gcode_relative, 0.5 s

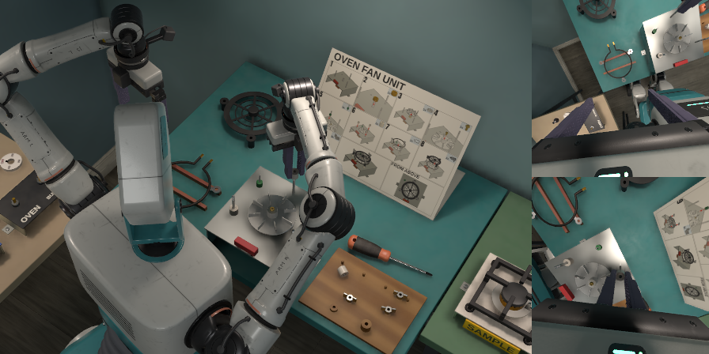R 483 31 1016, 0 -1 -100, 92 -39 0, 20. L 249 278 1184, 0 0 -100, 0 -100 0, 128. Base. Camera -348 -733 2419, 43 45 -79, 73 -69 1

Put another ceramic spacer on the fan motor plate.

T1 G91 G1 X-0.1 Y0.5 Z-25.8 A0.0 B0.0 C0.0 S0.0
